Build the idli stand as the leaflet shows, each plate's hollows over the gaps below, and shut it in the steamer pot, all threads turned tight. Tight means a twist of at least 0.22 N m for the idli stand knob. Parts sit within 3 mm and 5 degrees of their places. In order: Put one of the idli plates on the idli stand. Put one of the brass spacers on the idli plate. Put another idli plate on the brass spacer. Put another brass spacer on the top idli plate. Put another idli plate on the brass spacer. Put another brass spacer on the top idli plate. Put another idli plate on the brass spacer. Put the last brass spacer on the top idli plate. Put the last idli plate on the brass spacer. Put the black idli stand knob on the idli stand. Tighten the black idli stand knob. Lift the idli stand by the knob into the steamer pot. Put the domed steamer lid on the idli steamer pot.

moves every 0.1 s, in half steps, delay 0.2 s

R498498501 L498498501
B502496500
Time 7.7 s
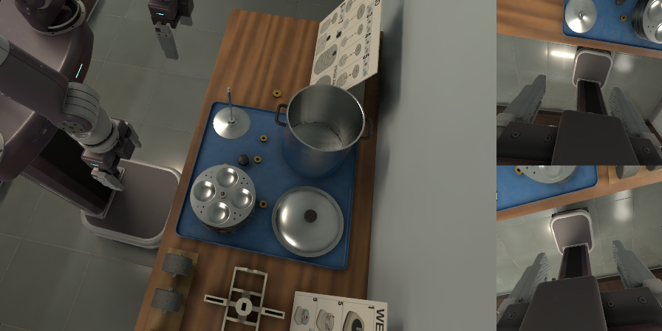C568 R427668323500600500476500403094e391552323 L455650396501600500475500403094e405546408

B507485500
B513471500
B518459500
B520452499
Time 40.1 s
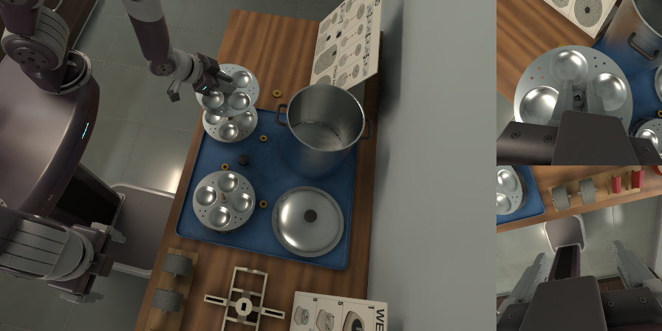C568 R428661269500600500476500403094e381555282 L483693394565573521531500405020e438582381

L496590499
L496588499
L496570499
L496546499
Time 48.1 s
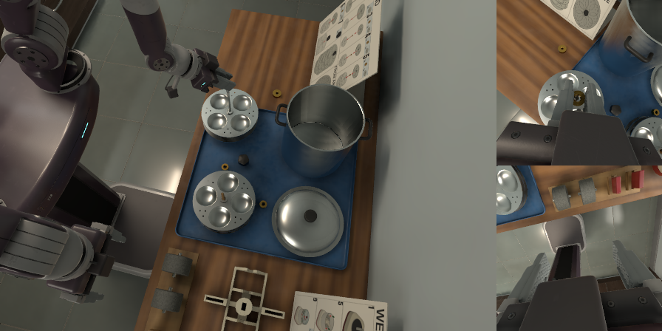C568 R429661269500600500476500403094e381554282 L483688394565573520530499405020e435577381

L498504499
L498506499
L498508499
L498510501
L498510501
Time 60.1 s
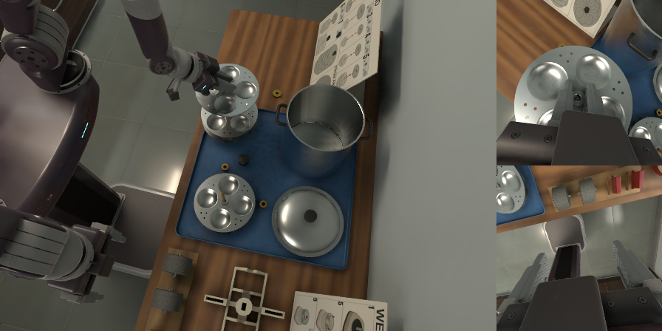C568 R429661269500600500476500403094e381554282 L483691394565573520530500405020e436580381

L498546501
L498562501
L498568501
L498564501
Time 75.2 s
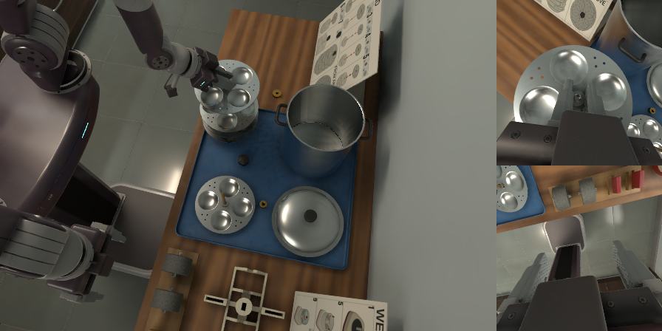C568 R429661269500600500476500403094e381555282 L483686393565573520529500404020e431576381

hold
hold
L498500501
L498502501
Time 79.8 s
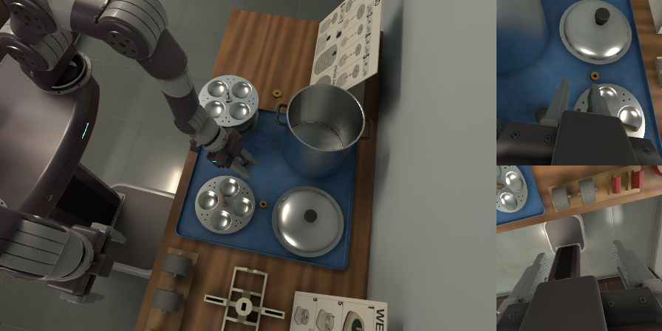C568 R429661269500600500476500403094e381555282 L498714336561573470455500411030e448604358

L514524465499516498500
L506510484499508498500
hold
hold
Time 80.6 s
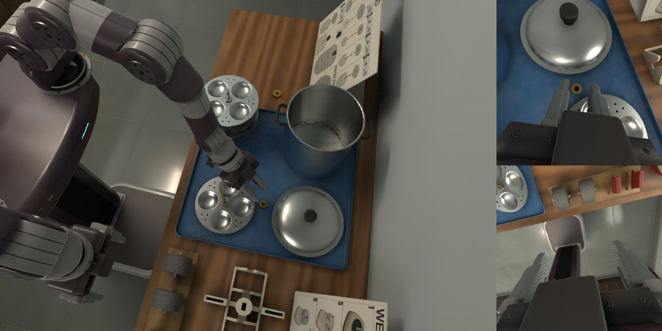C568 R428661269500600500476500403094e381555282 L503723323555573459440500420030e452614354

L517546485
L515546488
L510538491
L508530492
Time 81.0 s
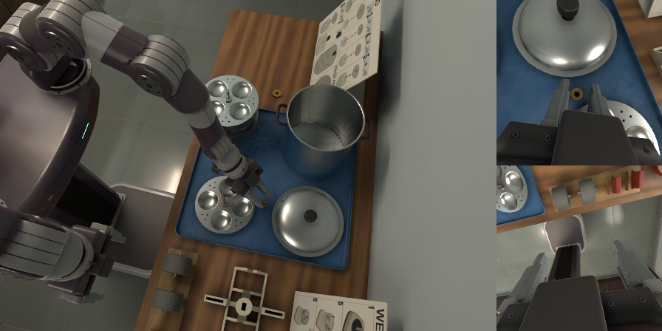C568 R429661269500600500476500403094e381555282 L507731321554573459440500420030e454623353

L507524494
L501514498
hold
hold
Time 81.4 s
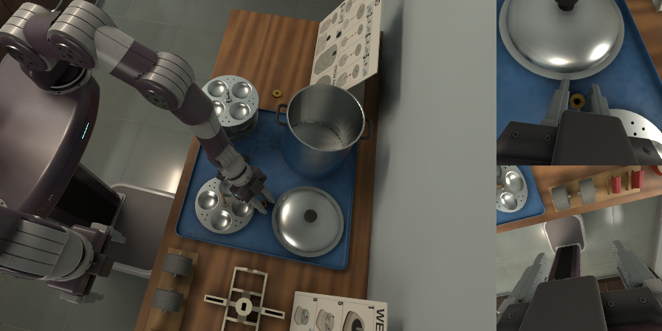C568 R428661269500600500476500403094e381555283 L509739319554573459440500420030e455632352

hold
L499498502500500500470
hold
hold
hold
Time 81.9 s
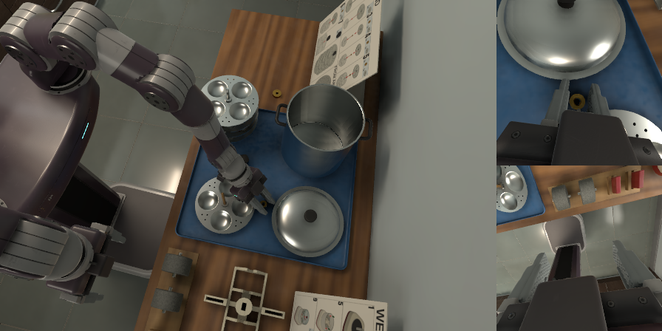C568 R428661269500600500476500403094e381555282 L509739319555573459440500420021e455633352

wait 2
L498478501
L496452501
L495424503
L495404503
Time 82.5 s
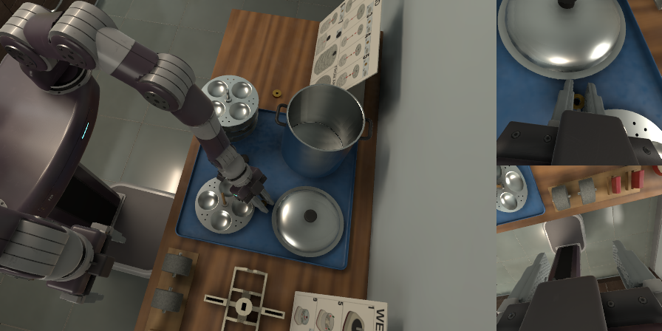C568 R429661269500600500476500403094e381555282 L509736319555573459440500420019e454628352

L496392501
L498390501
L500390500
L499392504
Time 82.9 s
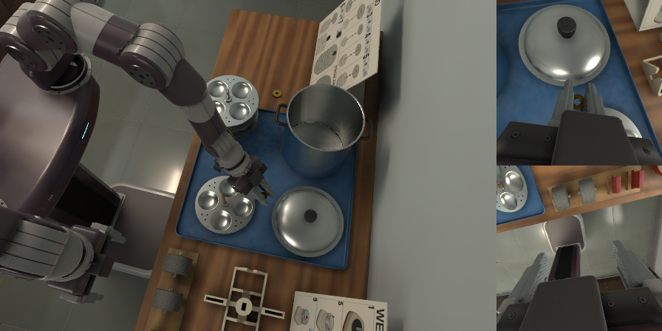C568 R428661269500600500476500403094e381555282 L509718319555573459440500420019e452612353

L490404525500492500500
L481424553501480502500
L474446575500470500500
L470470592500464500500
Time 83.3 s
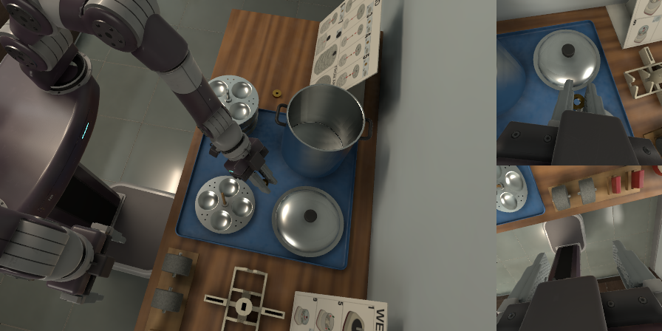C568 R429661269500600500476500403094e381555282 L508696322556573460442500419019e445592357

L468486599500462500500
L469492601502462501500
L467494602502462501500
L465494602502460499500
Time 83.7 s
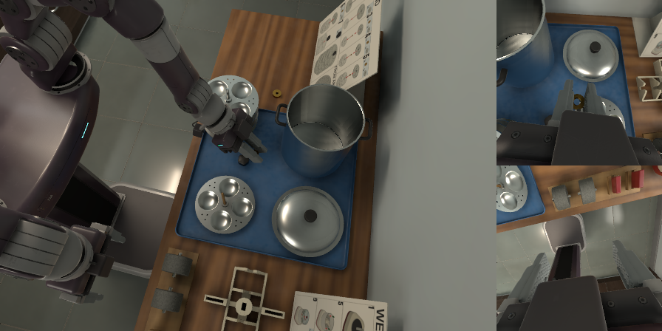C568 R428661269500600500476500403094e381555282 L502688340564573474464499407019e437583363

L465492602502460499500
L464494600502460499500
L465494602502460499500
L464494600502460501500
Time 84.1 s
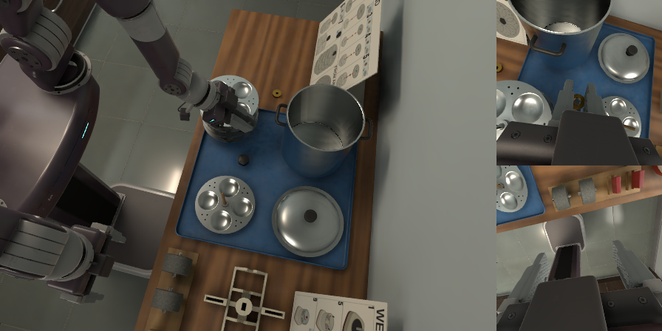C568 R429661269500600500476500403094e381555282 L495686362568573493491499400019e433579370

L465496596501462502500
L469500587500468500500
L475508569502478499500
L481516546502486499500
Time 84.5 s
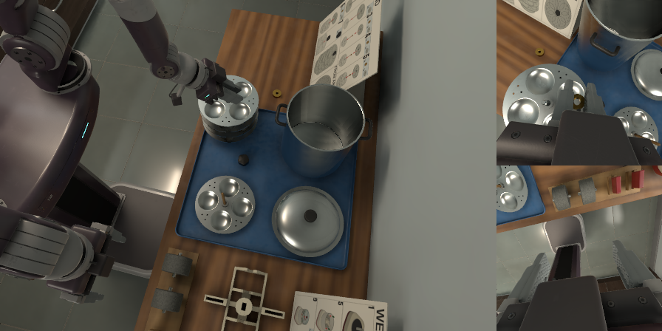C568 R429661269500600500476500403094e381555282 L488686383567573513519499402019e431576377

L490512523
hold
hold
hold
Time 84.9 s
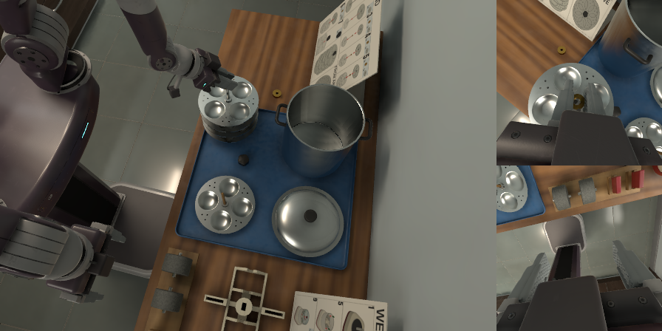C568 R429661269500600500476500403094e381555282 L484688394565573520530500405019e432578381

L496500499
L496506499
L498510501
L498510501
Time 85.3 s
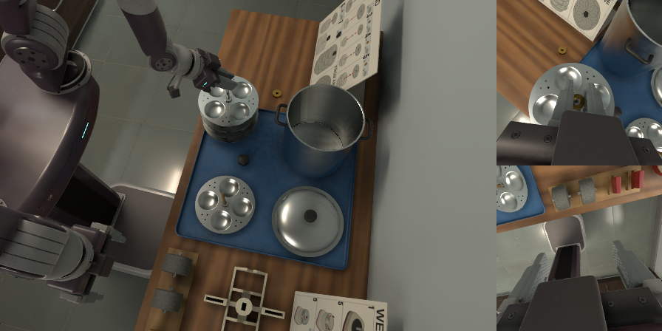C568 R429661269500600500476500403094e381555282 L484688394565573521530500405019e432578381

L498508499
L498508499
L498508501
hold
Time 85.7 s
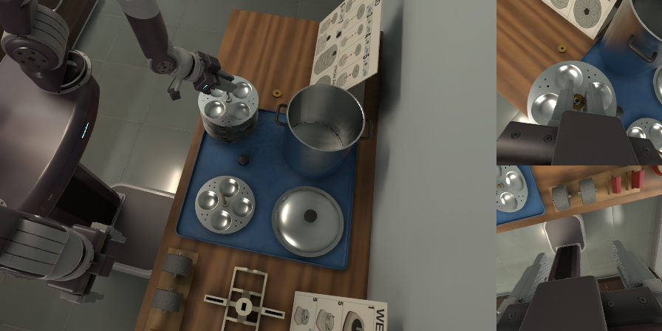C568 R429661269500600500476500403094e381555282 L484691394565573521530500405019e433581381

hold
hold
L496518499
L496536499
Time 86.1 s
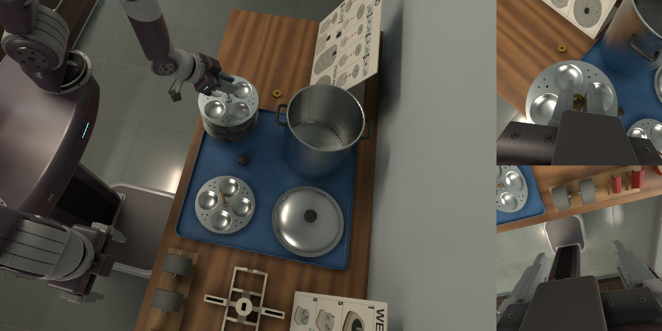C568 R429661269500600500476500403094e381555282 L484692394565573521530500405019e434582381

L496544499
L496540499
L496524499
L496506499500500500513
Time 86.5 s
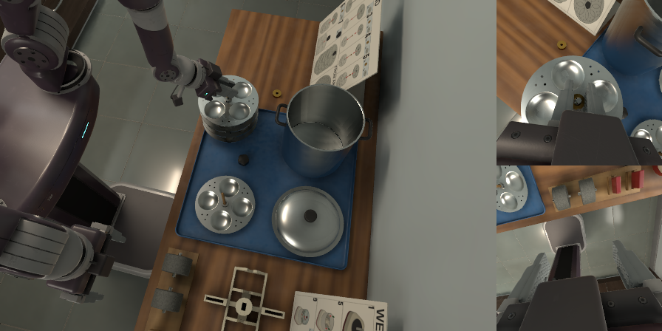C568 R429661269500600500476500403094e381555282 L484699394565573521530500405019e439588382

hold
hold
hold
hold
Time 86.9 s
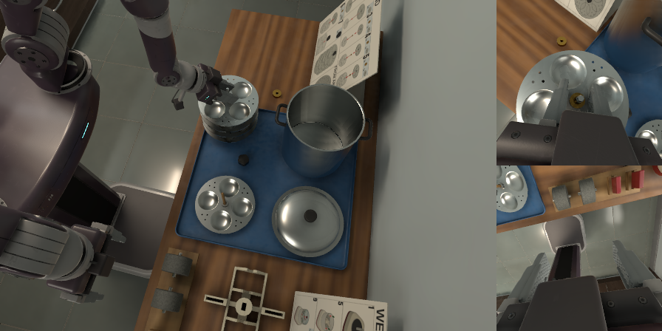C568 R428661269500600500476500403094e381555282 L484702394565573521530500405032e440591382

hold
hold
hold
Re500502500 L482490494e501490496
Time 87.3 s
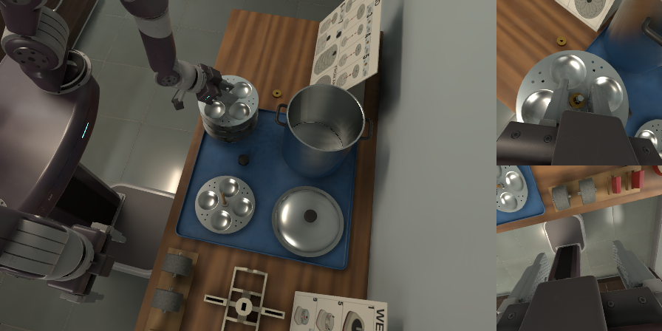C568 R429661269500600500476500403094e381555282 L484702394565573521530500405032e440591382

L464480489
L448472476
L442470461500500500503
L458482434500502500500
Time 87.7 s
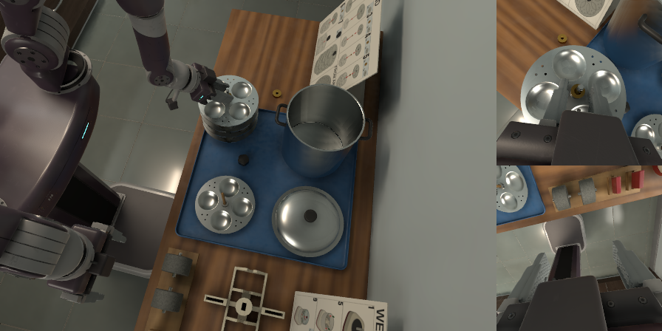C568 R429661269500600500476500403094e381555282 L479699392565573521530500405032e440589381

L477498411500504500500
L489512402500506500500
L495524402500506500500
L496534404500506500500
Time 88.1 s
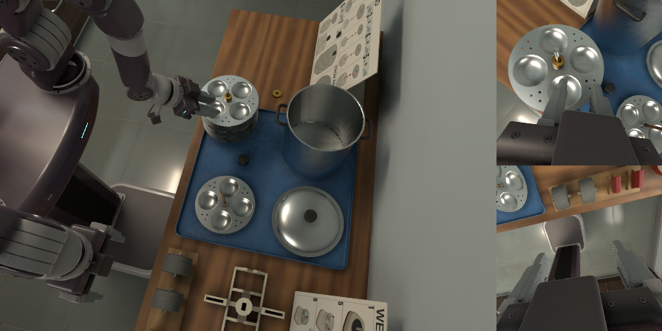C568 R428661269500600500476500403094e381555282 L471697376566573519529500404035e435585367

L494540406500506500500
L495542408498506501500
L493544409498506501500
L493546409498506501500
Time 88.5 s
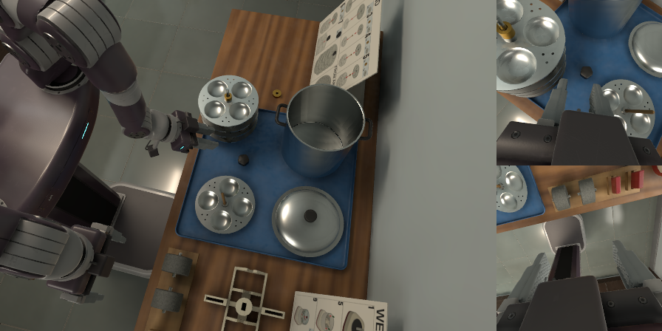C568 R429661269500600500476500403094e381555283 L471705355567573518525500403035e432593347

L495546408498506501500
L497546410498506501500
L500546413501506502500
L512544427501506502500
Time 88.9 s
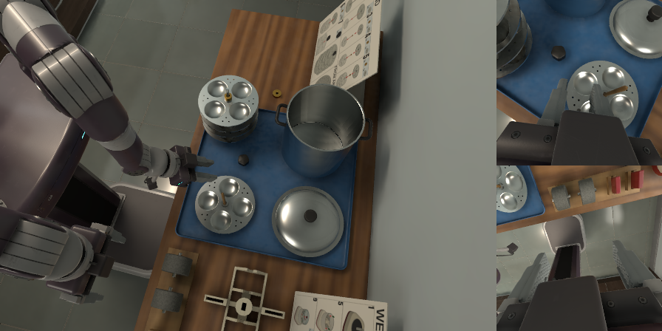C568 R428661269500600500476500403094e381555283 L470715335567573515522500402035e428603331

L525540446498506501500
L533528475
L534516497
L522506505
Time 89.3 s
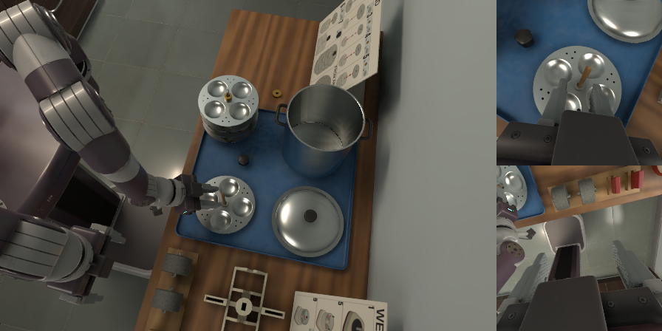C568 R428661268500600500476500403094e381555282 L473725321567573513519501402035e427614322

hold
hold
hold
L502510501
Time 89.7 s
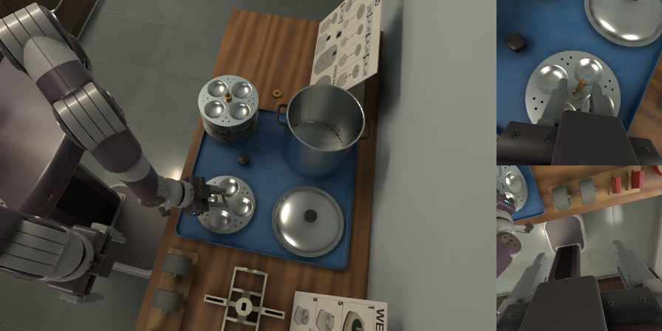C568 R429661269500600500476500403094e381555283 L477726321567573513518500402035e430616323

L505522505
L508530506
L509532504
L507530504
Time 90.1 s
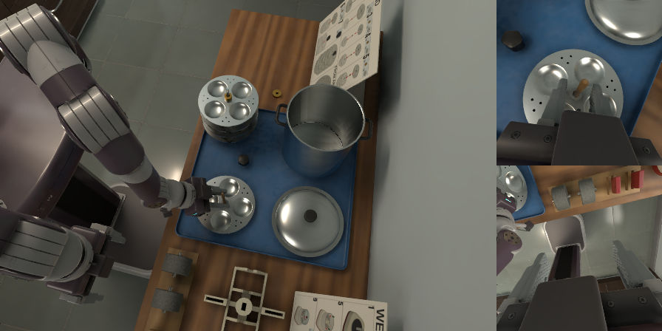C568 R428661269500600500476500403094e381555282 L478730321567573513518500402035e431619324

L505522505
L501512504
hold
L498498501
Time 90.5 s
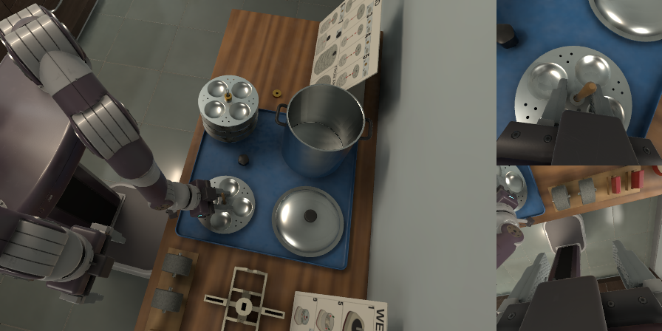C568 R428661269500600500476500403094e381555283 L480736322567573513518500402035e433626324

hold
L500498500500500500465
hold
L499498502
hold
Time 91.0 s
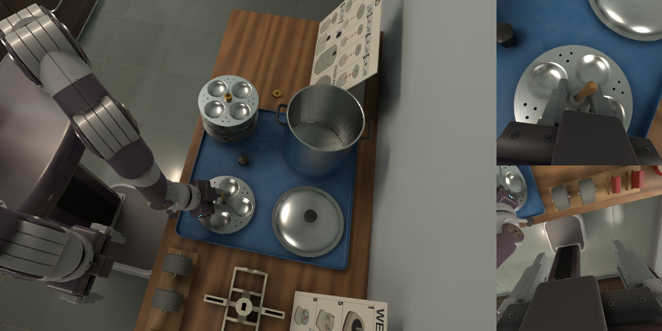C568 R428661269500600500476500403094e381555282 L480736322567573513518500402033e433626324

hold
hold
L498478501
L498452501
L499424502
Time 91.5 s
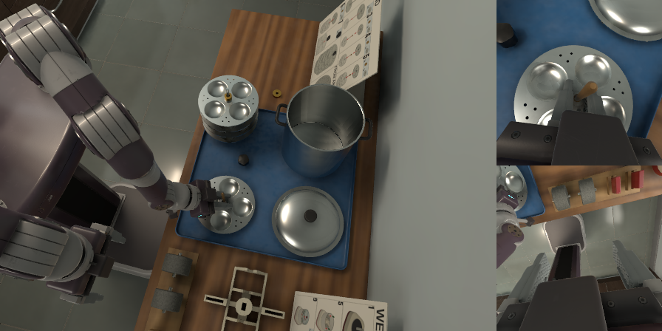C568 R428661269500600500476500403094e381555282 L480736322567573513518500402020e433626324

L499402502
L499392502
L501390502
L500390506
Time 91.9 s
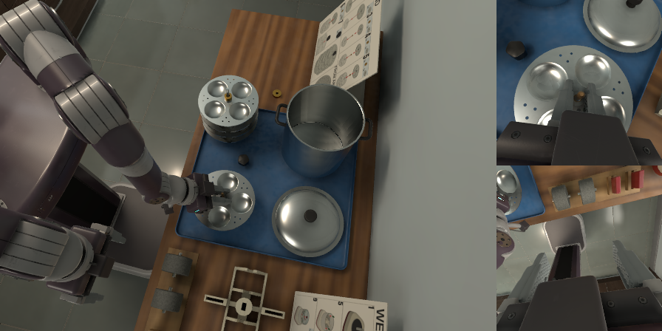C568 R428661269500600500476500403094e381555282 L480721322567573512518500402020e431611326

L500392515
L502404539500496500500
L505420567500494500500
L505444592502494499500
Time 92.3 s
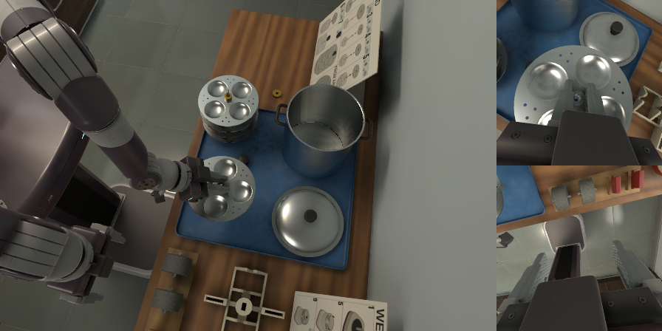C568 R428661269500600500476500403094e381555282 L480697323567573512518500402020e426589333

L504464604502494499500
L502480611501494498500
L502490611501492498500
L503496613500492500500
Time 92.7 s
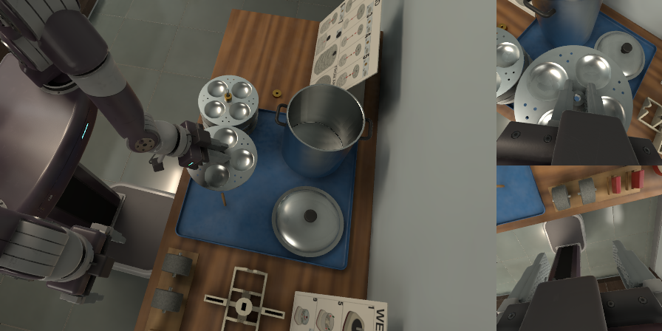C568 R429661269500600500476500403094e381555282 L481684341566574514521500402020e424577347

L503498613500494500500
L500498612502494499500
L500498612502492499500
L501500607502492499500
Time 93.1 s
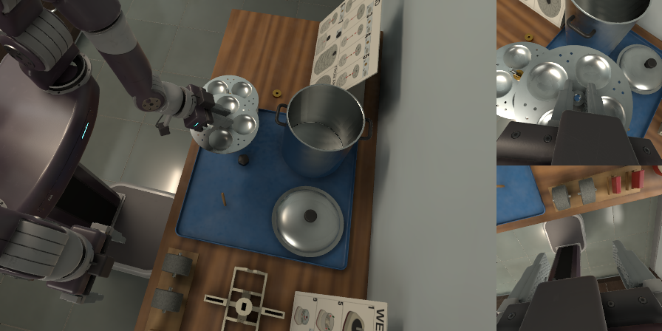C568 R429661269500600500476500403094e381555282 L482683365566573516525499403020e426575362

L501502599500494500500
L500508572500496500500
L500514546502496499500
L497510521
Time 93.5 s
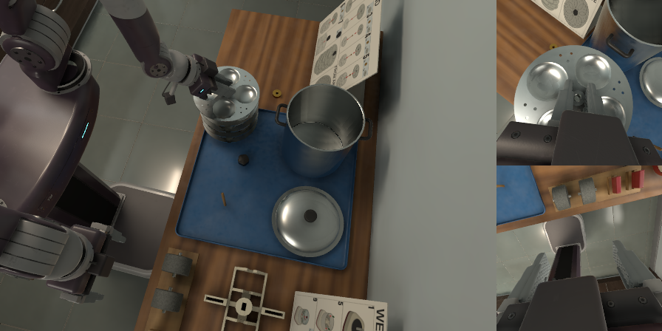C568 R429661269500600500476500403094e381555282 L483684388565573519529499404020e427575377

hold
hold
hold
L498498501
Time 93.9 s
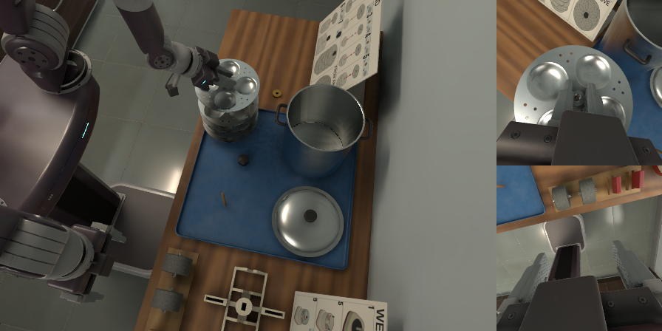C568 R429661269500600500476500403094e381555282 L484686394565573521530500405020e429577381

L498502501
L496506499
L496508499
L498508499
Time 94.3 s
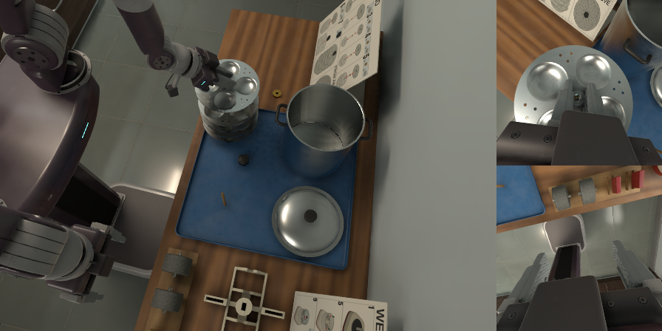C568 R429661269500600500476500403094e381555282 L483687394565573521530500405020e429577381

L498508501
L498508501
L496508499
L496508499
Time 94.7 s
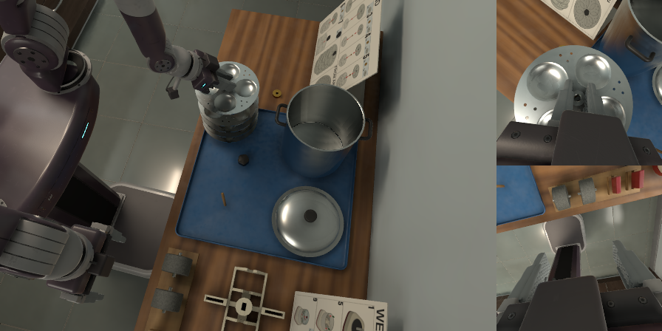C568 R429661269500600500476500403094e381555282 L483689394565573521530500405020e432580381

L498504501
L498500501
hold
hold
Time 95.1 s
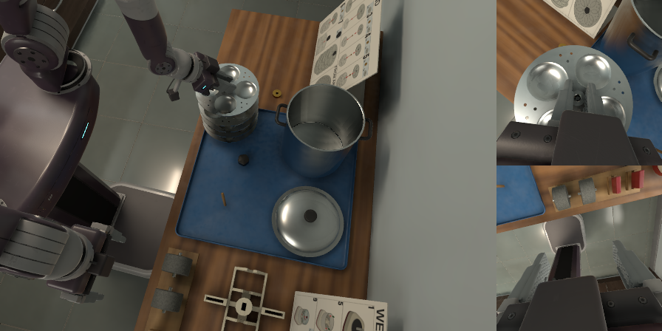C568 R429661269500600500476500403094e381555282 L483691394565573521530500405020e432581381

L498508501
L498518501
L498522499
L496520499
L498510501
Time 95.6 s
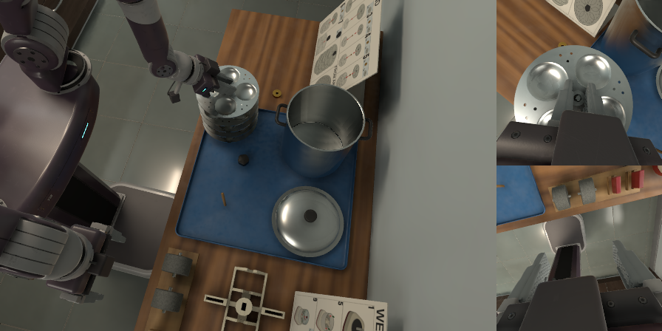C568 R429661269500600500476500403094e381555282 L483694394565573521530500405020e434583381

L498502501500500500514
hold
hold
hold
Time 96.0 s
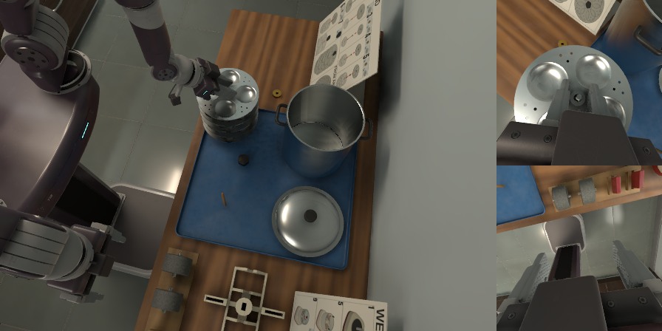C568 R428661269500600500476500403094e381555282 L483696394565573521530500405034e436586381

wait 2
L480490495
L466480488500500500512
L468466479
L480456470
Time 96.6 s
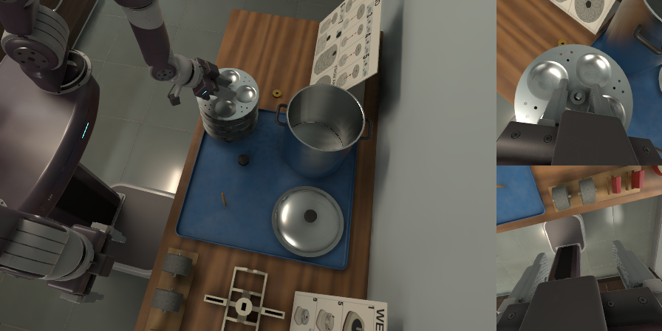C568 R429661269500600500476500403094e381555282 L482696393565573521530500405034e435585381

L501462448
L518476425
L528490410
L533504405
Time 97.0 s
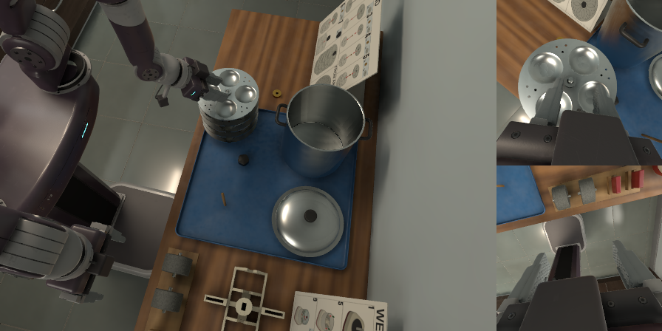C568 R428661269500600500476500403094e381555282 L478688386565573521530500405046e429578375

L529528412
L523554424
L516578444
L511592464
